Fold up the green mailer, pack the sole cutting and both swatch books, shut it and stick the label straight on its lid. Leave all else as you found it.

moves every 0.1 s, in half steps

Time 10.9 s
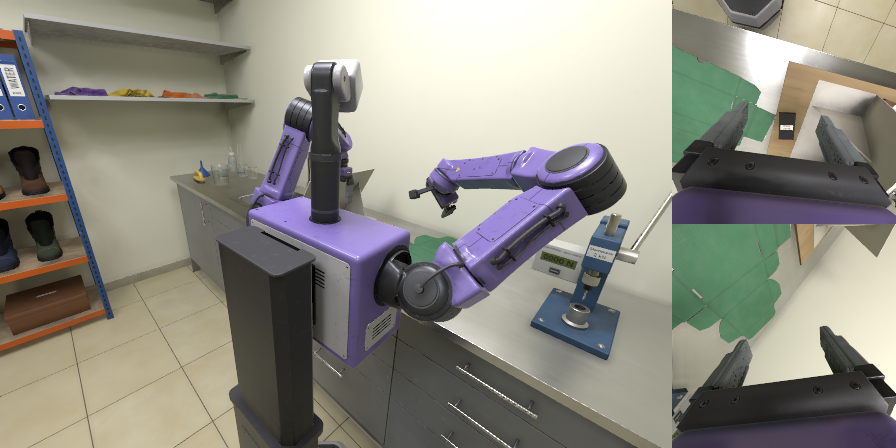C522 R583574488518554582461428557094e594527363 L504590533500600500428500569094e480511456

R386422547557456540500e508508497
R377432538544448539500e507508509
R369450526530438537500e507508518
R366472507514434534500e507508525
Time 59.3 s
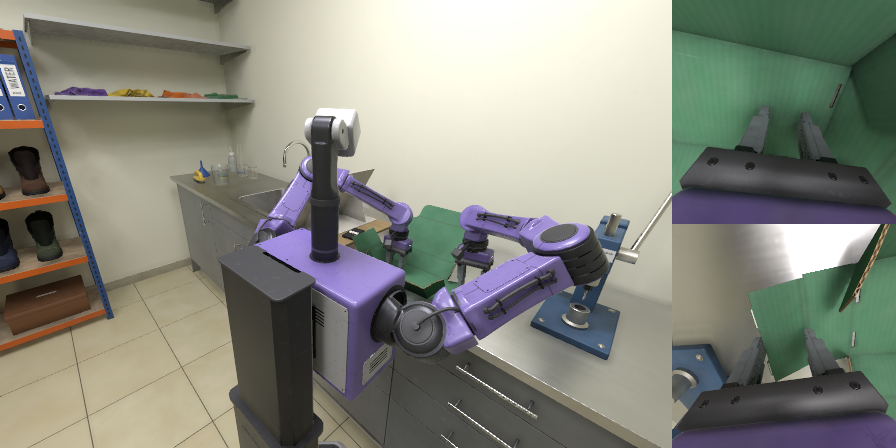C522 R606630445509599490429514569055e602559369 L557645492500600500428500569040e481555496

R464436537480500481500e449452572
R460440542487498486500
R464450539
R490480513501500498500
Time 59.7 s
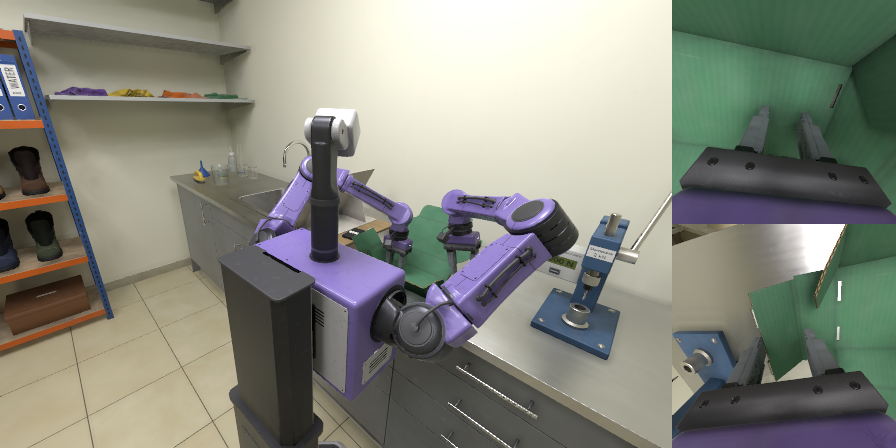C522 R600621451519596481430526567055e594553378 L557645492500600500428500569040e481555496

R521514483505500504491
R544544458510500511500
R553562447516500518490e557552418
R553568447523500523500e562568402
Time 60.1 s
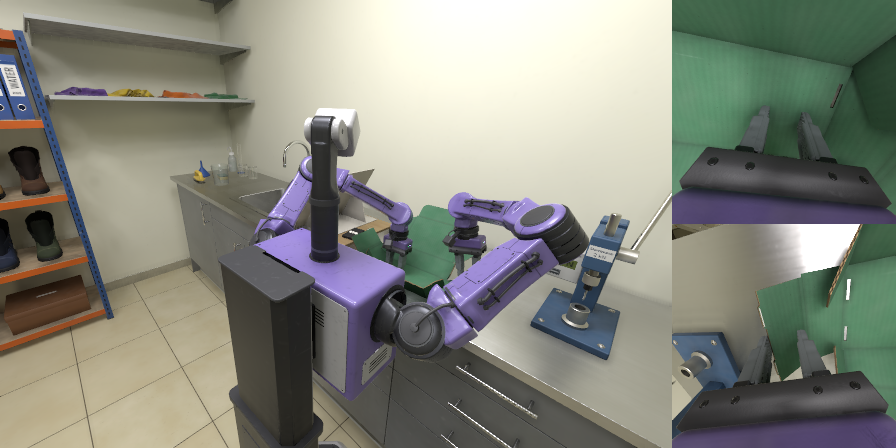C522 R605625446515598486429521568037e599555372 L557645493500600500428500569040e481555496

R550568450526500526489e558578396
R555550448527500527500e544576393
R560534443524500526481e531572393
R550534450521500522500
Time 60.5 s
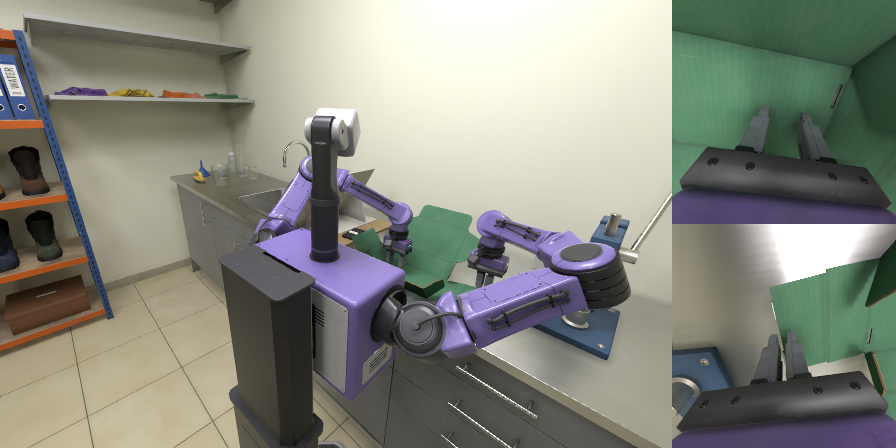C522 R612633439502600498428503569012e607567356 L557645493500600500428500569040e481555496

R537544464516500518500
R519552482514500513500
R506552496510500511500
R498540504
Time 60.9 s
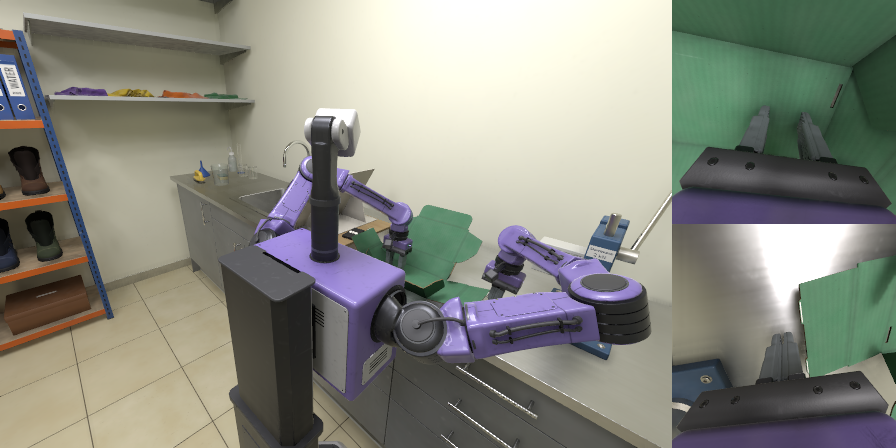C522 R618640434492599507428489569003e609575347 L557645493500600500428500569040e481555496

R496530505
hold
hold
hold
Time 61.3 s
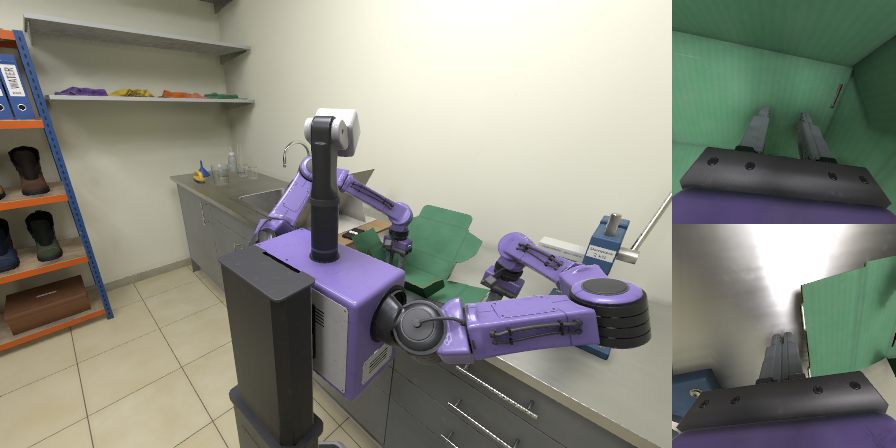C522 R617644434490599509428486568003e609576347 L557645493500600500428500569040e481555496

R501502503
hold
hold
R485476520514500513500
R467450536526500526500
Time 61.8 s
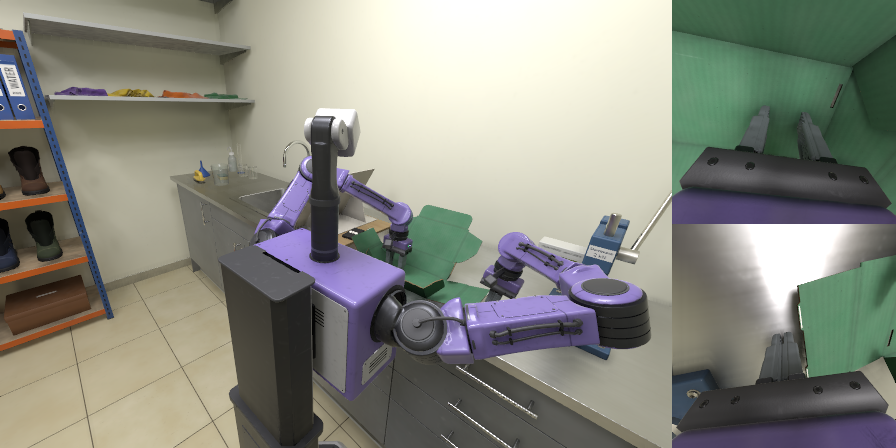C522 R616643436487598512429482568003e610576347 L557645493500600500428500569040e481555496

R455420548530500531500
R452404551527500527500e497494497
R442400560520500519500e496482514
R433408569513500514500
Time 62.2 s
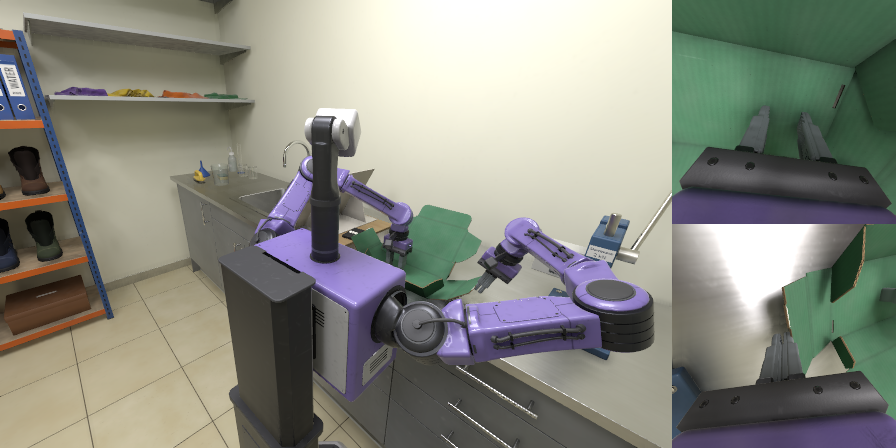C522 R608628443473593526433463564003e609576346 L557645492500600500428500569040e481555496

R429424574
R430440572504500506506
R428458571505500504500
R426472575505500504504
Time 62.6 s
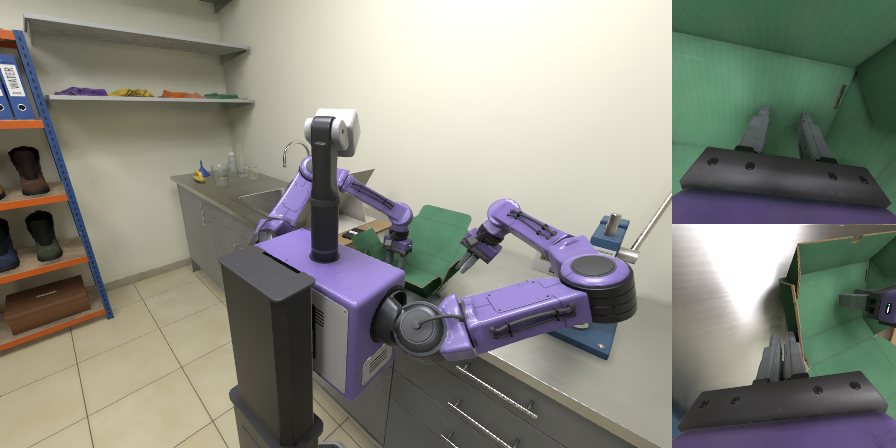C522 R597619454471591528434459563012e608569354 L557645492500600500428500569040e481555496

R425484577507500505500e494480559
R423496578508500508500e497488562
R423512578509500510500e500498561
R427524573509500510500e499502558
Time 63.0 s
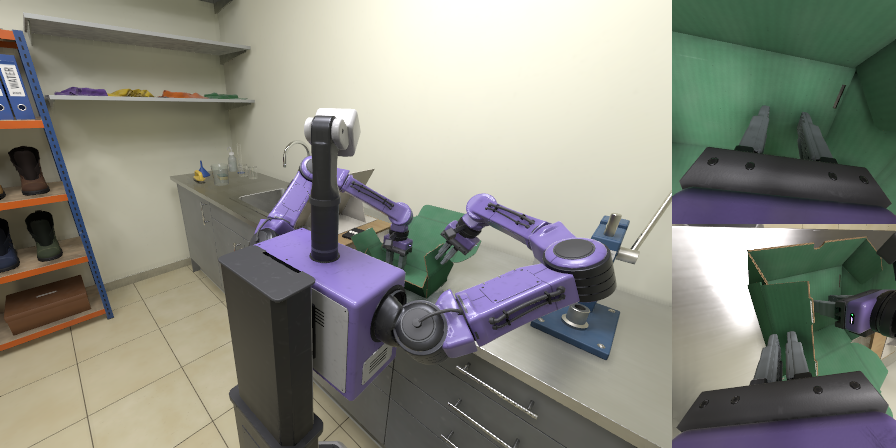C522 R585618466467589531436455562012e607566364 L557645492500600500428500569040e481555496

R446524555
R472516529
R518492484497500497500
R560476443491500490500
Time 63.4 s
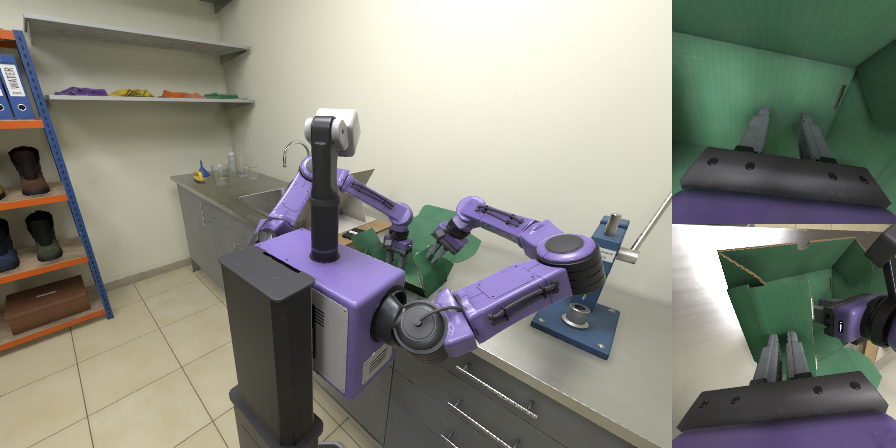C522 R581619469466589532436453561012e606567369 L557645492500600500428500569040e481555496

R591476411487500486500e502500429
R605492397487500486500e505512422
R605514397486500487500e508524421
R601530402488500488500
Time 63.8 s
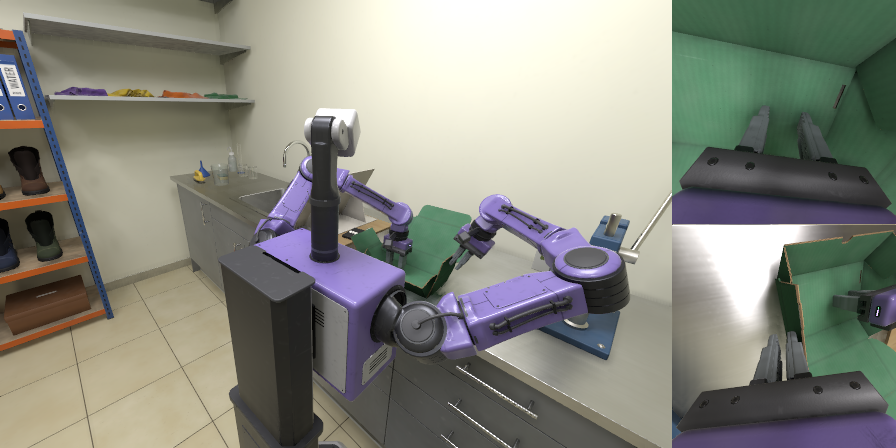C522 R597618454473593526433462564012e607567357 L557645492500600500428500569040e481555496

R594528408489500491500
R583514418487500490500
R545474456483500484500
R504436500479498478500e478448536
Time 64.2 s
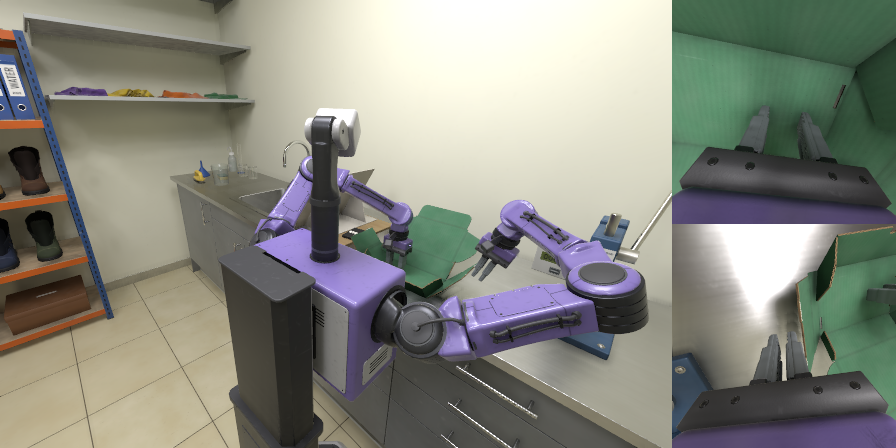C522 R608619443479596520431471566012e607570349 L557645492500600500428500569040e481555496

R469422537478484475500e473432573
R452430556482464477510e474438591
R456456557487434479500e483464589
R467480551494406484529e494490580
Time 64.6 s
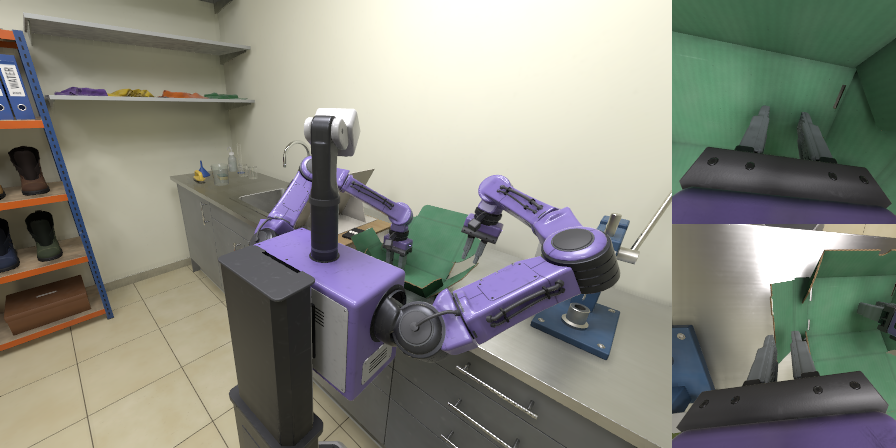C522 R602609450488599509419485556022e603560361 L557645492500600500428500569040e481555496

R479498543497382488500e505514570
R489508536498366490527e510526563
R491516535500360491500e513534560
R490524537500358491520e512540558
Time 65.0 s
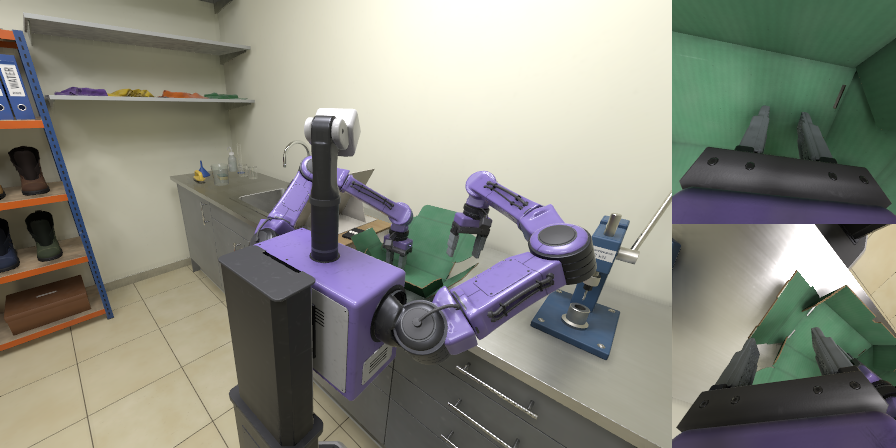C522 R599609456492600500402492483087e604563372 L557645492500600500428500569040e481555496

R487540540500368491500e513546556
R485550539499384493500e512548549
R489544530500420496500
hold
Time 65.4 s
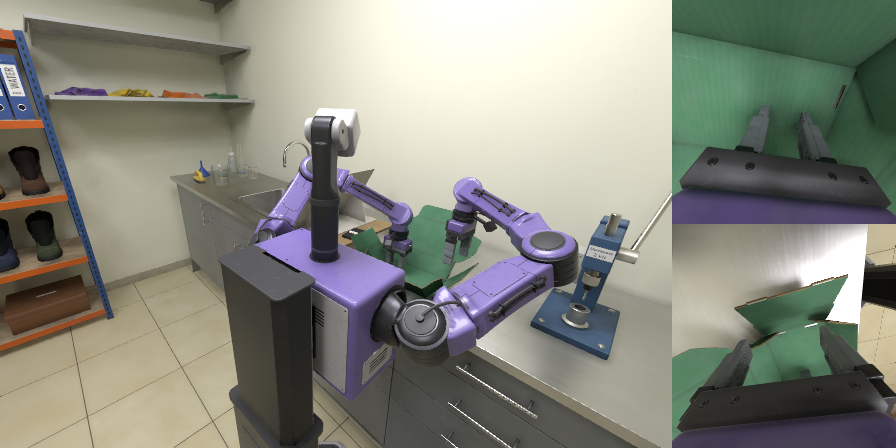C522 R597616462497600496428495431093e606570380 L557645492500600500428500569040e481555496

hold
hold
hold
hold
R496524505500500500500 L493508506
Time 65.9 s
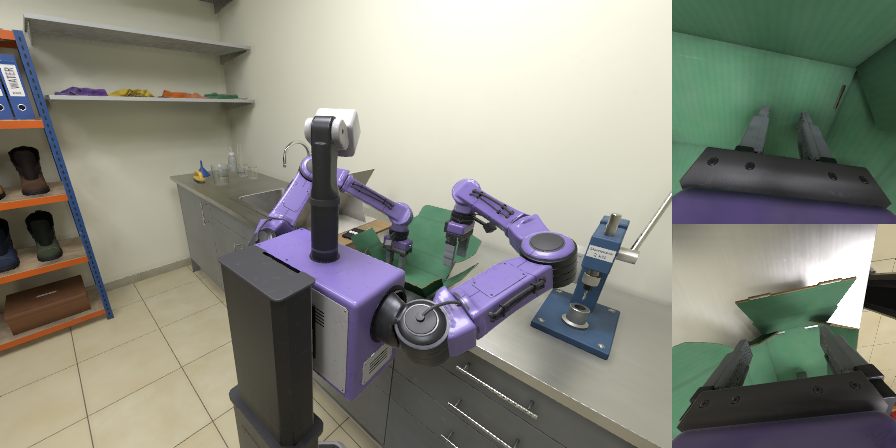C522 R597617462497600497431495428093e606571381 L557645492500600500428500569040e481555496

R491544505500498500500 L487508510500498500500
R491552505 L486508512
R494542504
R495526502
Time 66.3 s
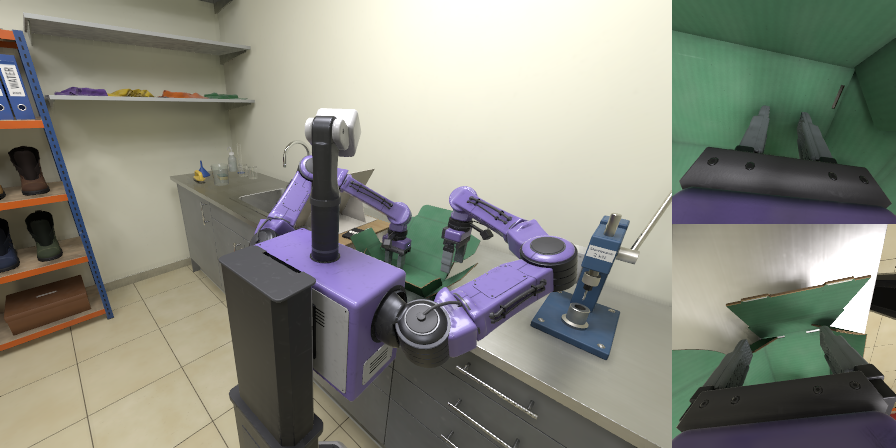C522 R596623463497600497431495427093e607574382 L556645493500600500427500569040e480554496

R494514498
R491512492
R486510487497500503500
R481512483493500506500
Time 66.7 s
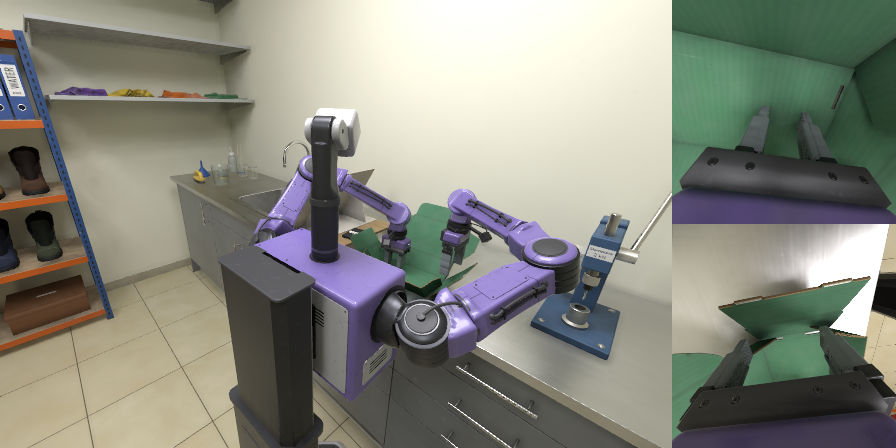C522 R595624461498600498431497428093e607574380 L556645493500600500427500569040e480554496

R477512482492500508500e505508493
R477512482492500508500
R479512482492500508500
R484512487492500508500
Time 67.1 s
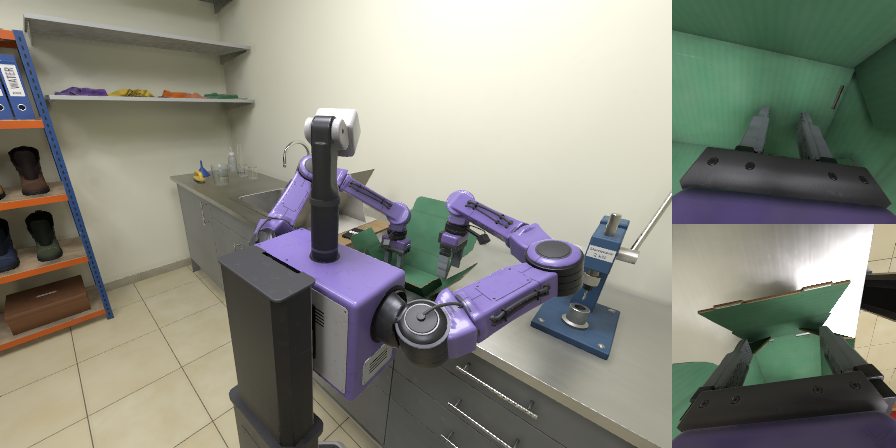C522 R591625458495600495431493428093e608574379 L556645493500600500427500569040e480554496

R489512491
R493514497501500498500
R495518502506500492500
R492518509508500491500
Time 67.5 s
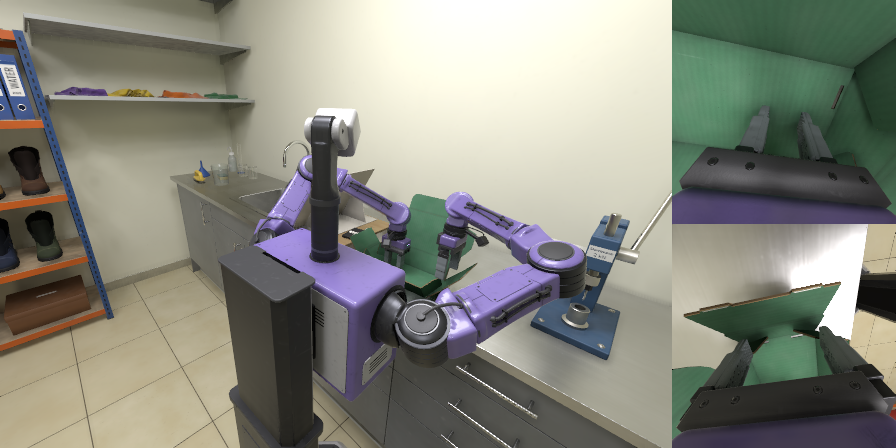C522 R590626457495600496431494428093e608574377 L556645493500600500427500569040e480554496

R489518515504500495490
R485516520
R483516519
R487518514498500499500
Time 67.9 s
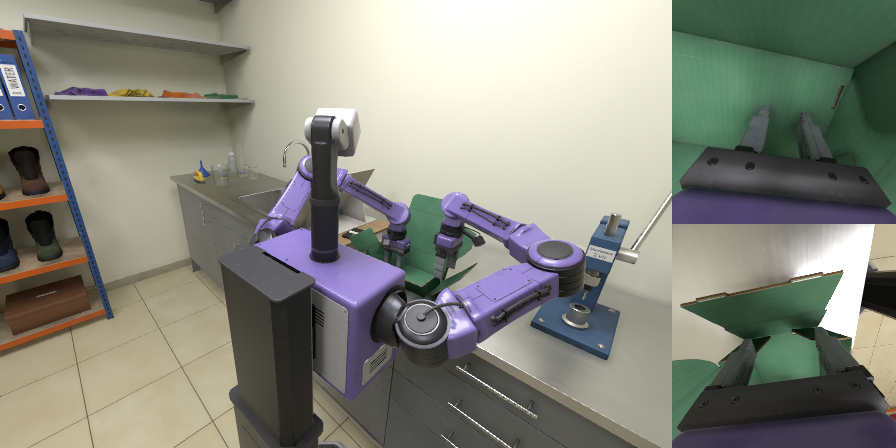C522 R588626459497600498431497428082e608574379 L556645493500600500427500569040e480554496

hold
R496520505
hold
hold
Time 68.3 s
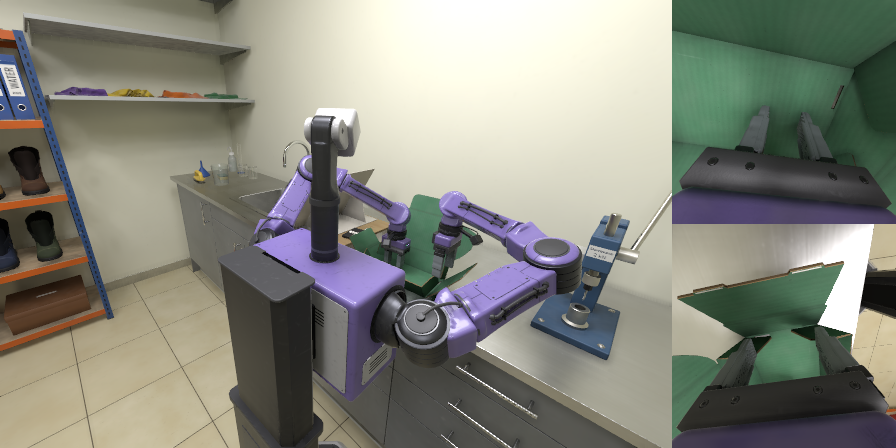C522 R588626460498600498431497427082e607573380 L556645493500600500427500569040e480554496

L495460507
L491414511499500502491e465472489
L486372518e449462487
L480362522498500499490e444464489
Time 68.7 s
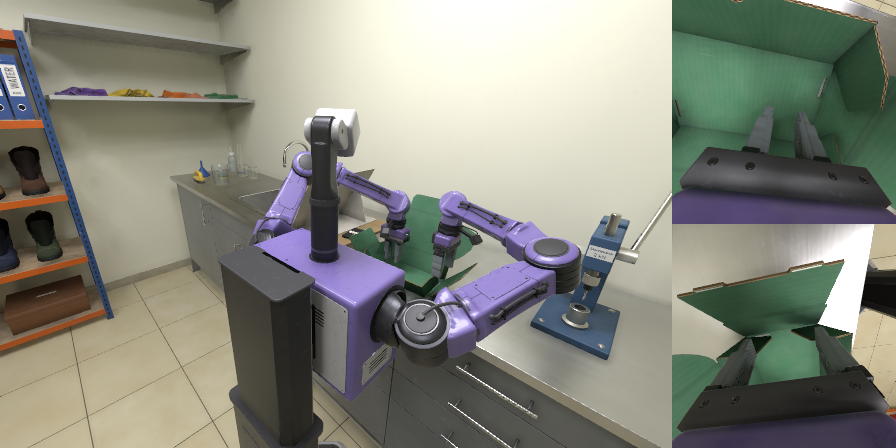C522 R588625460498600498431497428082e607573380 L554632495500600500427500569022e476551495

L464378537496500498500
L447400553493500495495
L426430575492500492500
L409454589489500491500e386518536
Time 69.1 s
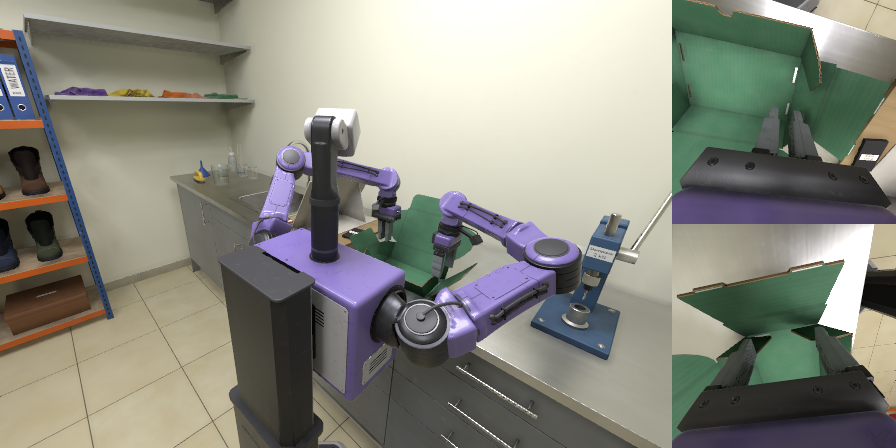C522 R588625460497600498431497427082e607573380 L545616503503600497427505568018e463547495

L400472601488500488500e380534542
L396484603484500487495e377548543
L400502601481500483500e382562541
L408520593478500480500e390574537
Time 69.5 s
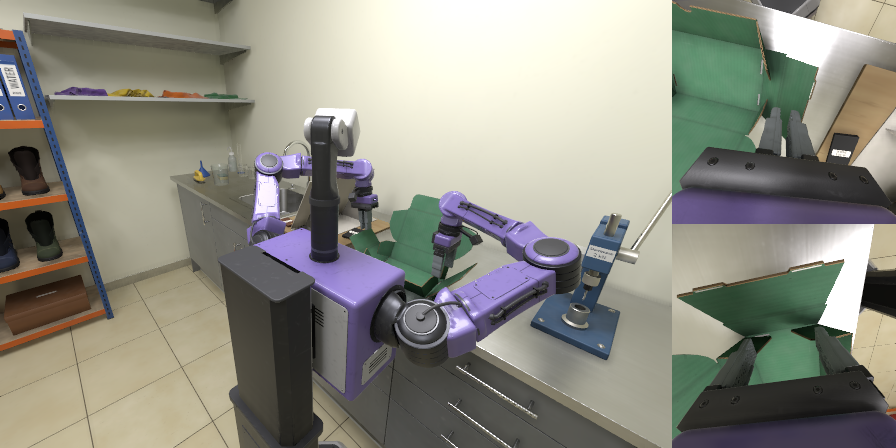C522 R588625460497600498431497428082e607573380 L529613518512599489428517568013e444554501

L430552572478500480500e409580535
L452574551482500481500
L480574522488500488500
L501554503
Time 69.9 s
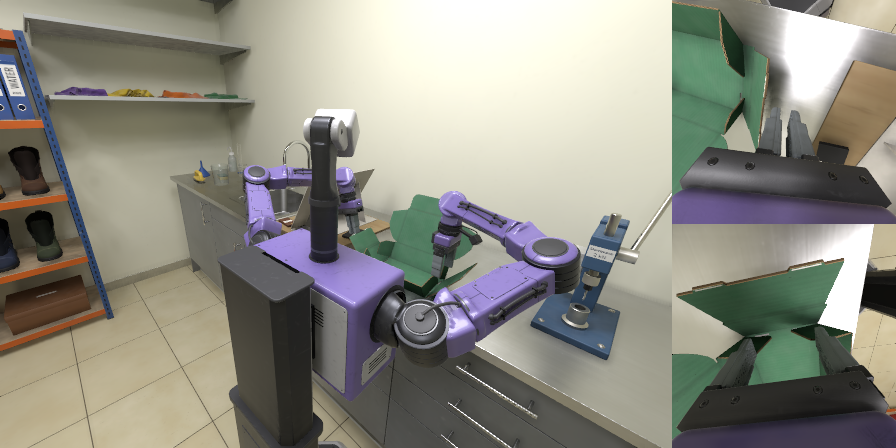C522 R587625460498600498431497428082e607574380 L521623526522595479431530565013e432565506

L516530489
L524508480498500499500
L542484464492500492500
L558466447486500487513
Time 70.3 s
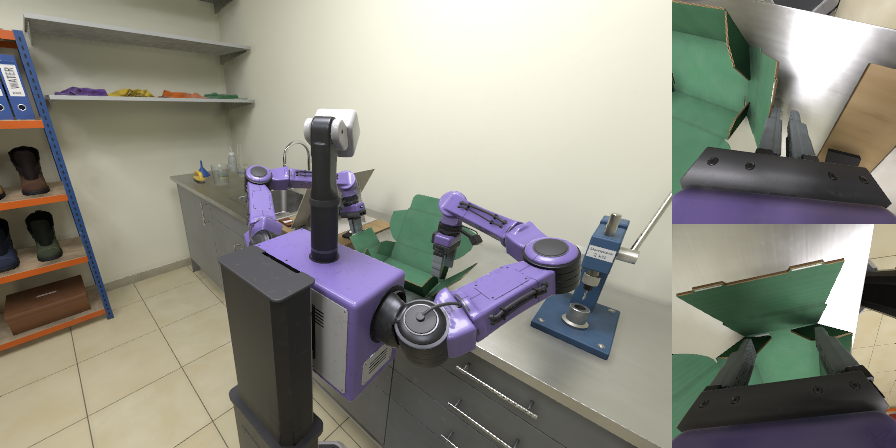C522 R587625460497600498431497427082e607574380 L525624522524594477431533565013e433566507

L566460439487500486500
L568466438490500489523e532484501
R498524504 L565482441491500492500
R499526508497500501481 L564498443491500492514
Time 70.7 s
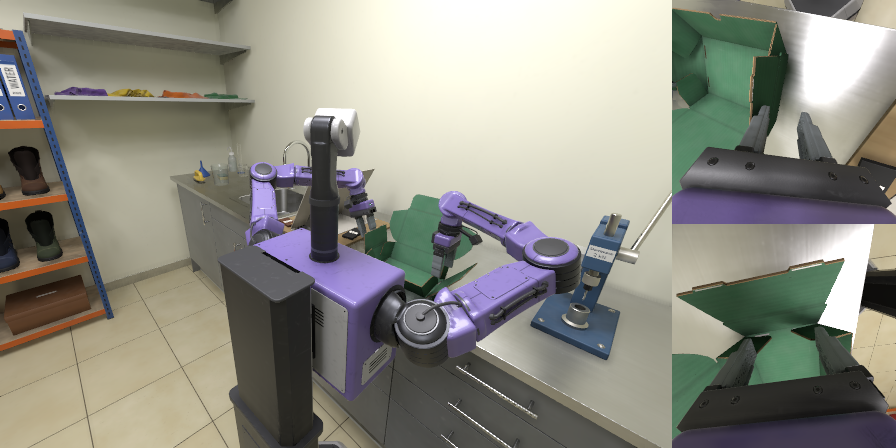C522 R587625460497600498431497427082e607573380 L536619512529591472434541563052e438563507

R497530512 L557516448490500489500
R499532513497500501470 L549528458490500489514
R500532511 L532526470491500490500
R503528508501500498484
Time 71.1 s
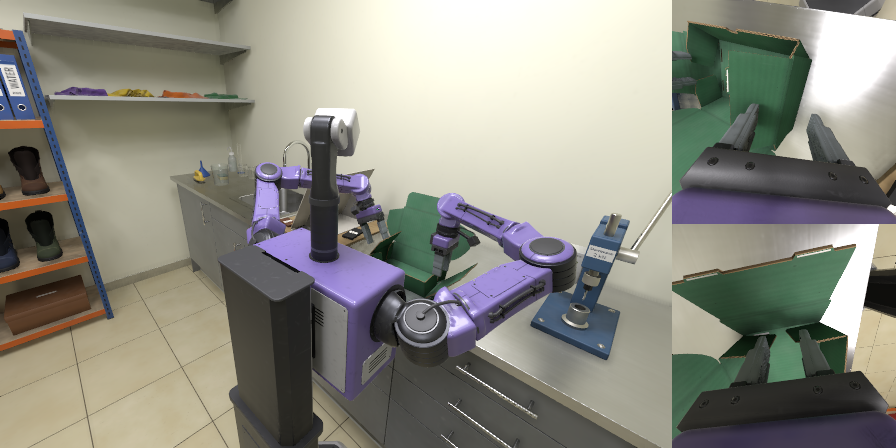C522 R587628462497600497431495427029e607574382 L543622506535588467436547560067e442563508

R506532507504500495500
R508528506508500492484 L505504498
R508528506
R506518502
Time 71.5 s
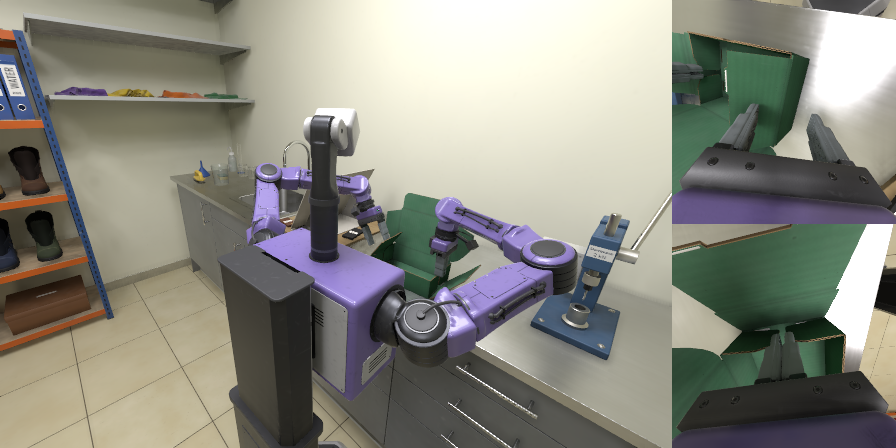C522 R587630463500600500432500427005e608575381 L543622505536587467436549560067e442564508

Re504514500
hold
hold
hold
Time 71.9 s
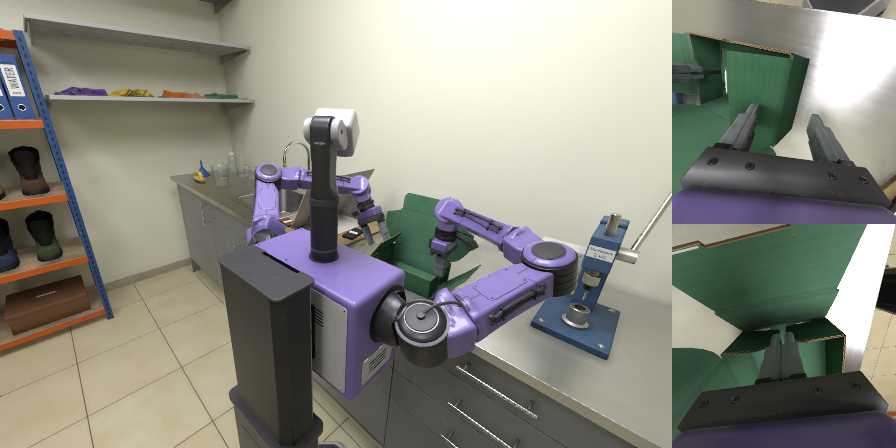C522 R587631463500600501432501427005e608576381 L543622505536587467437549560067e442564508

hold
L512526492492500494500
L522546484486500487525
L529554478489500491500
L530546476501500498500
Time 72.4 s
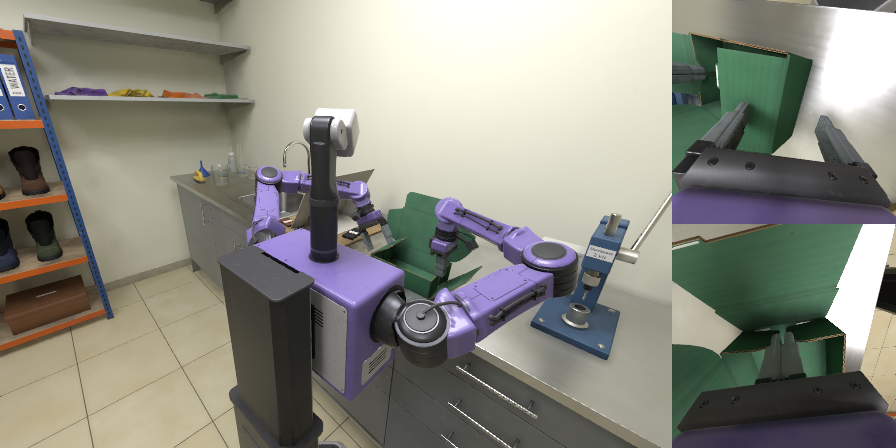C522 R587631463500600501431501427005e608576381 L545627503540584462439555557092e442567510

L529532478517500505488
L527526483534498506477e533464484
L521528492545498502500e524454475
L515536500554496495493e519446467
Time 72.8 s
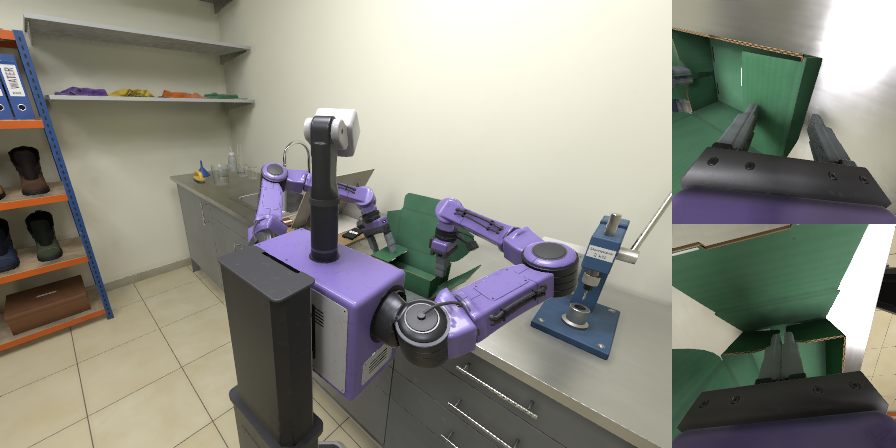C522 R587631462500600501431501427005e608576381 L549632500538589474437545564069e447563508

L510538507560494491500e525430452
L509538510567490492485e539410430
L504534515571486492500
L501528518570482493487
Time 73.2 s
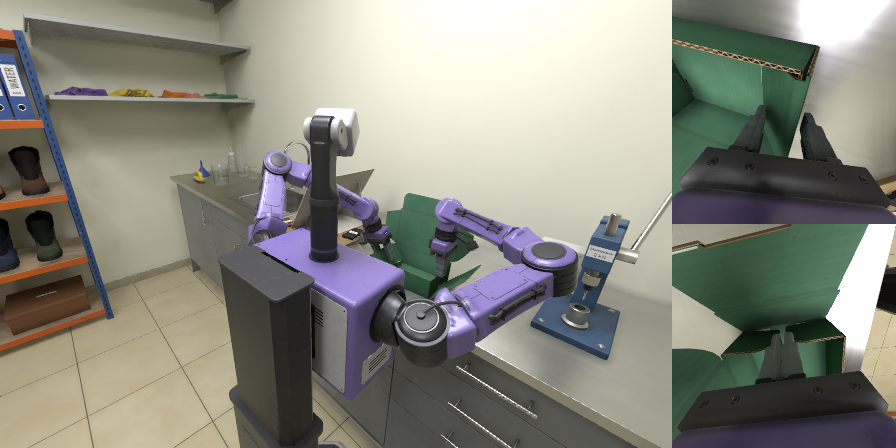C522 R587631463500600501431500427004e608576381 L550637501542590508435524572048e453550499

L498522521566480494500e604392340
L495516522556482496489e602422346
L493510521538486497500e569456390
L492506518520492500490e536480442
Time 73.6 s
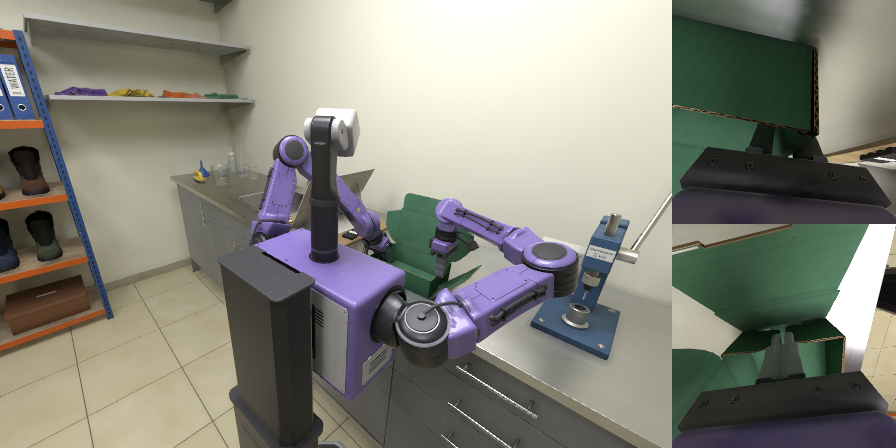C522 R588631462500600501431501427004e608576381 L550639503542581540428503570026e467536476

L492506518508496501490
L495508515503498503490
L497508512503498503491
L499506508501498503492
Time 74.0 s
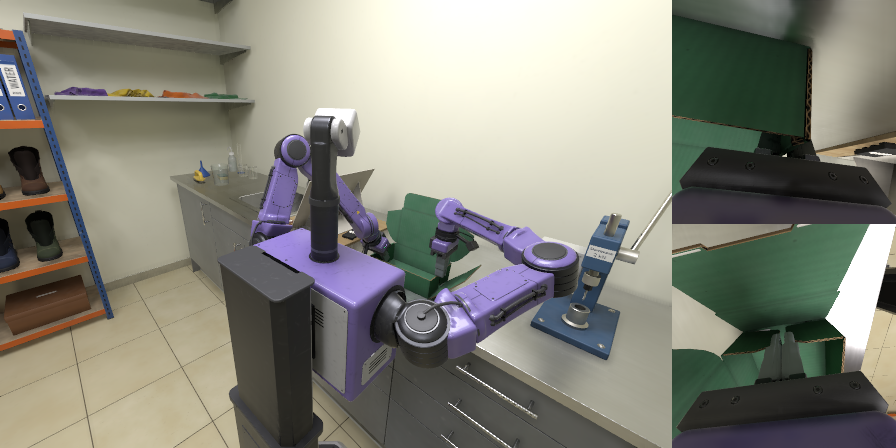C522 R587631462500600501431501427005e608576381 L549639505542580543427501569014e469535474

hold
L501506507501498503497
hold
L501508507
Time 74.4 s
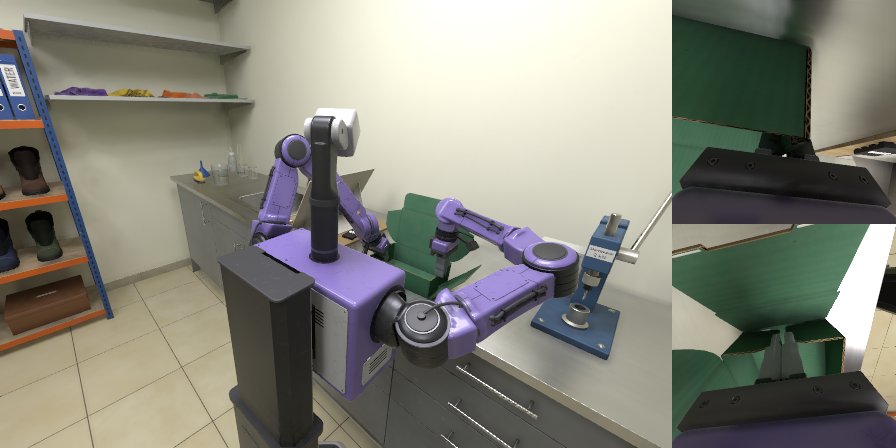C522 R587631462500600501431501427005e608576381 L549639505542580543427501569013e469535473

L501514507501500503508
L501522507
L501530507500500500500
L499534506
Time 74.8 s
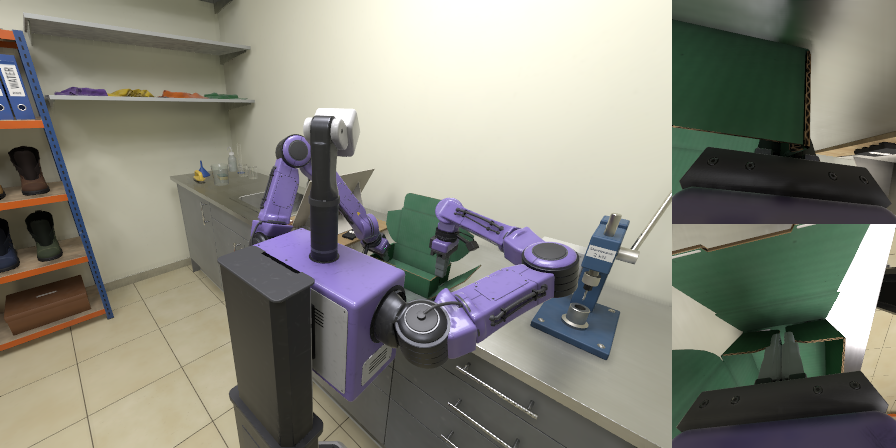C522 R587631462500600501431501427005e608576381 L549640505541580544428500569014e470535473

hold
L501526507
hold
hold
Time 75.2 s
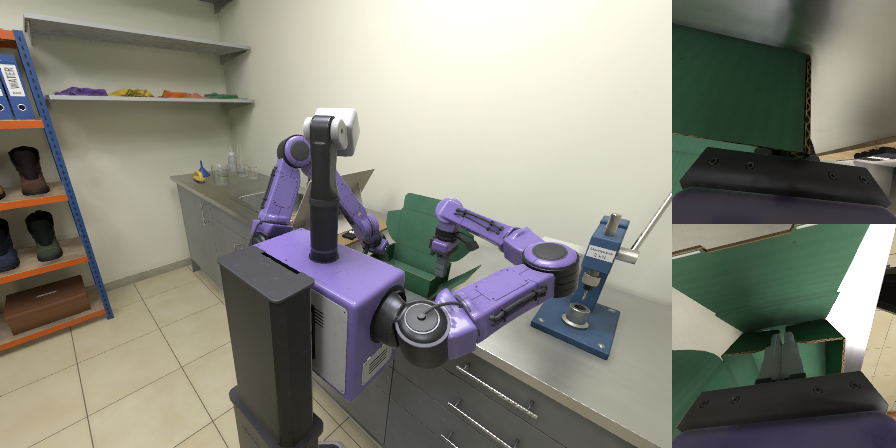C522 R587631462500600501431501427005e608576381 L548641505541581542427501568014e471535473

hold
hold
hold
hold
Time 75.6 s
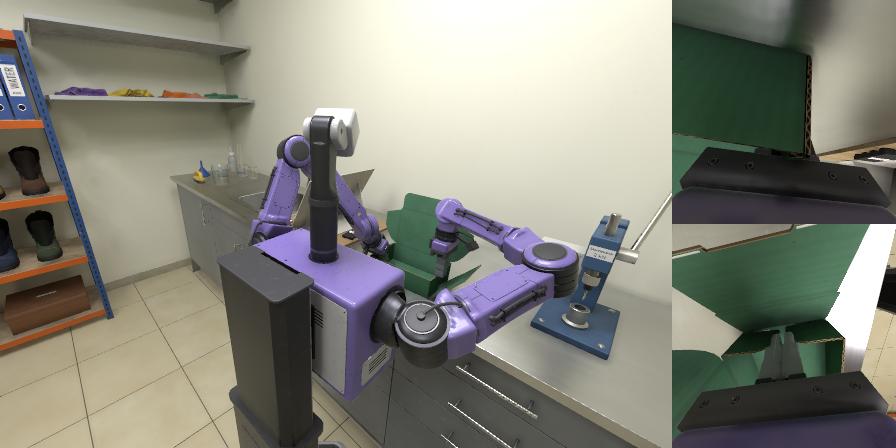C522 R587631462500600501431501427004e608577381 L548642504541581542427502568014e471535473

R503492503497530501500 L504516511
R504470502497560501506 L506514511506502501509
R506456502500594500500e479448493 L507512514
R506452502500614500500e476442490 L507512514507504499500
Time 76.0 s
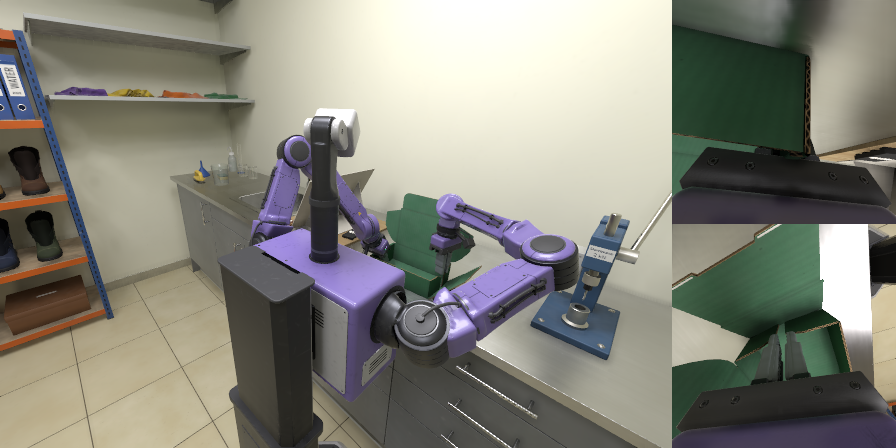C522 R588627462500600500412501453010e606572381 L548642504540582541428500569014e470535473

R506460501500628500500e474442491
R508466501499634502505e470440489
R511468500501634503500e468440488
R517468496501630503500e471446481
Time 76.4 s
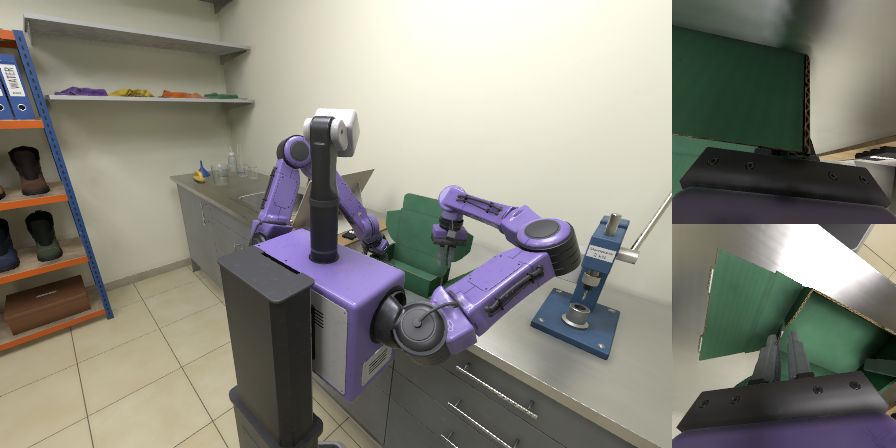C522 R589620461500600500403500522015e602563379 L548642504540582542428500569014e471535473

R527468483502614505500e480458465
R542468468505592509500
R564470447509562515500
R581474428515538520500
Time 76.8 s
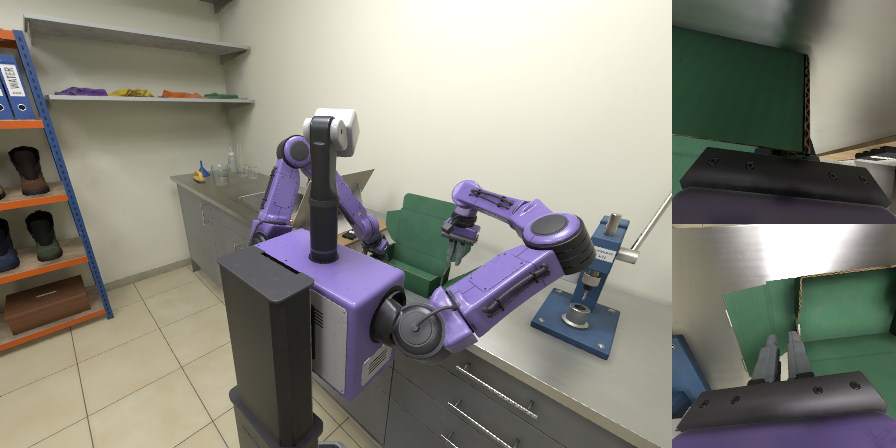C522 R594615456497600503423495563015e600558372 L548642505540582542428500569014e471535473

R590490419520518524500e537550374
R587512420523508527497e538572377
R571546437522502525500
R551572459519500521500
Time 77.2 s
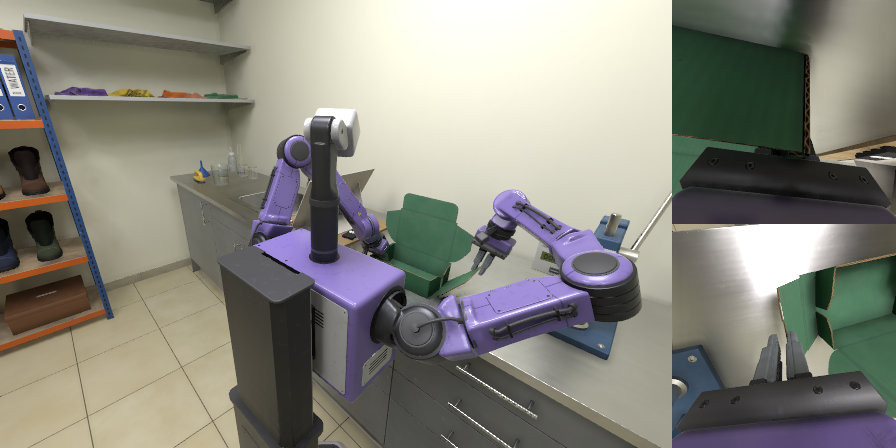C522 R608617443483597518430475567012e606567352 L548641505540582542428500569014e471535473

R524572484513500514500
R502554505
R490530518
R482510527
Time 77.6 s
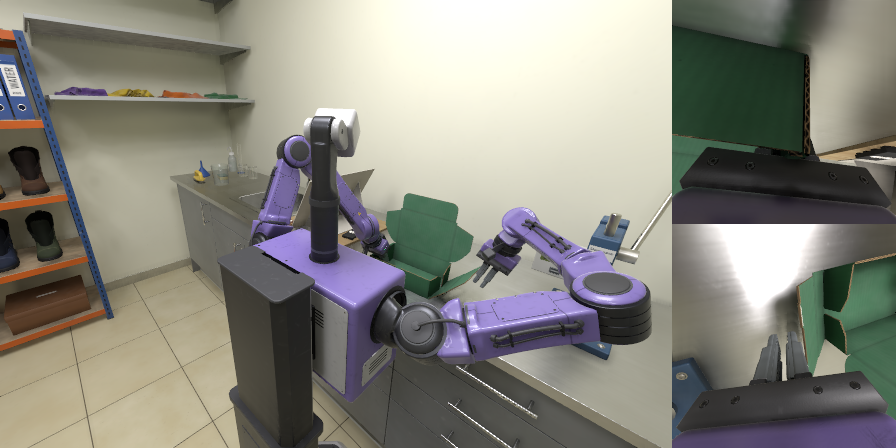C522 R609625442478595522432469566012e608573347 L548641505540581542428500570014e470535473

R466486544506500507500
R448468560512500512514e501490527
R438464569513500514500e500488535
R437470571510500511526e500486539
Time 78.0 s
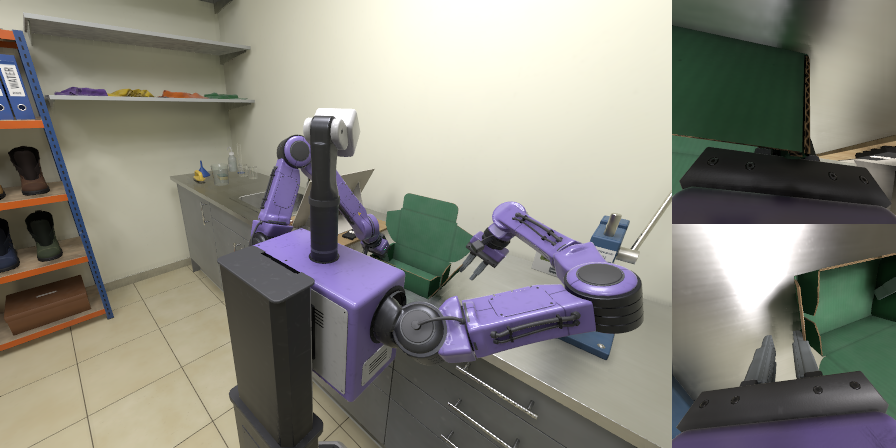C522 R601620450473592527434462564039e608571351 L548641505540581542428500570014e471535473

R440486568509500510500e499486543
R443500567507498509514e501492542
R448518560510500511500
R455532553512500512515
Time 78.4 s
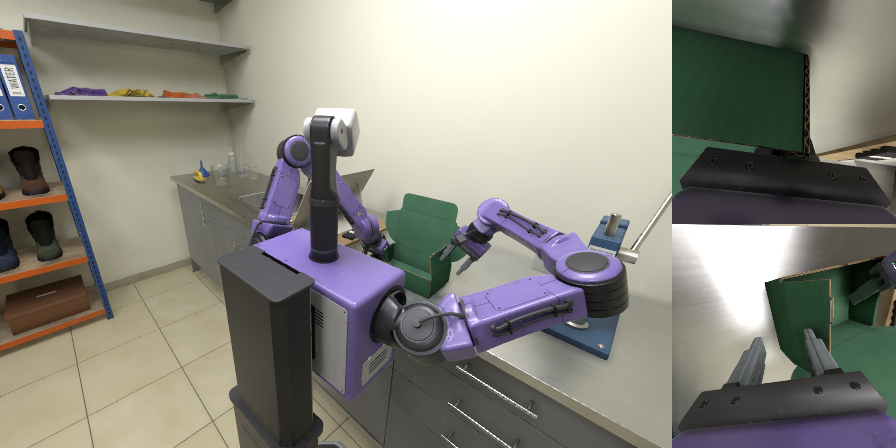C522 R591620459468590531436456562066e608570358 L548641505540581542428500570014e471535473

R468550539517500516500
R477560529520500519525
R483558525512500514500
R483544525502500501487
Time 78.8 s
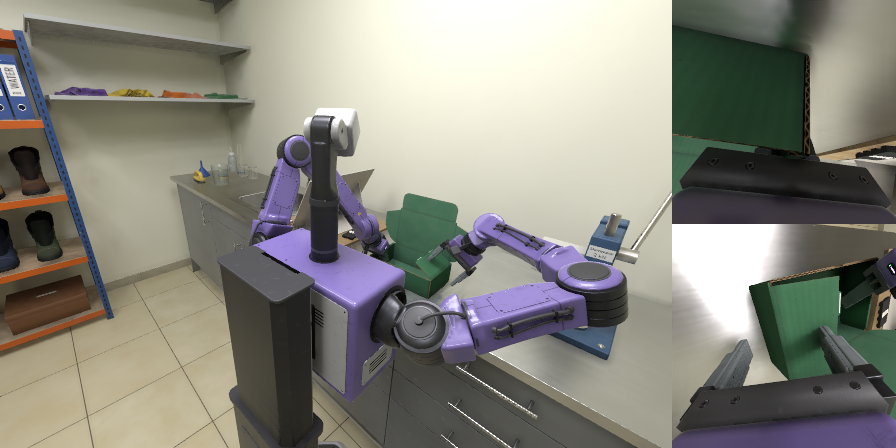C522 R587628463461584539440445558093e610575359 L548641505540581542428500570014e471535473

R484532526495500482500
R489528526495500467483e488470534
R494532524500502454500e484464526
R503536519506504446494e481460520
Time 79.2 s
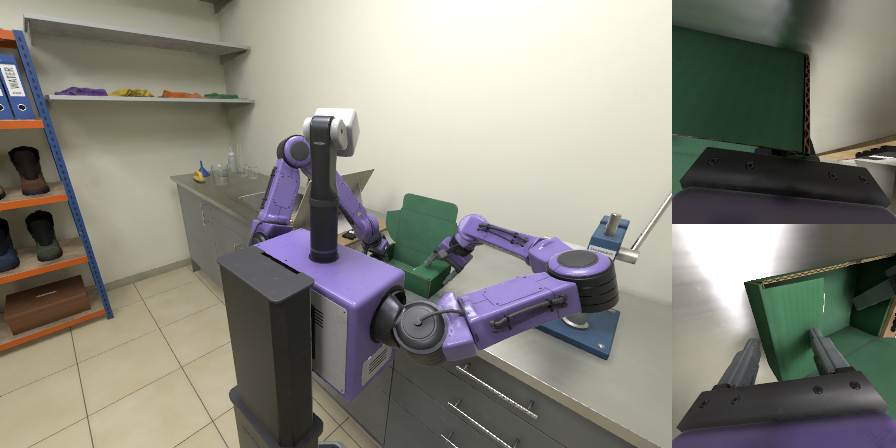C522 R585632466476589538432457559063e609571363 L548641505540581542428500570014e471535473

R507538514509508439500e474448519
R512536512509510434485e465436526
R517534507508514431500e453426538
R520532504509518430486e444424554
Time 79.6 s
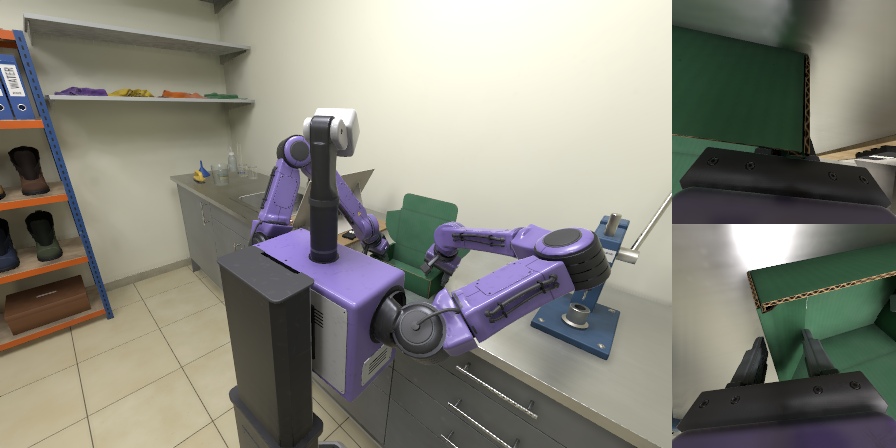C522 R586637467511590543424480562038e604563367 L548641505540581542428500570014e471535473

R523526501506520435500
R521518502507520444489
R522510501506514461500
R520508498502508479490
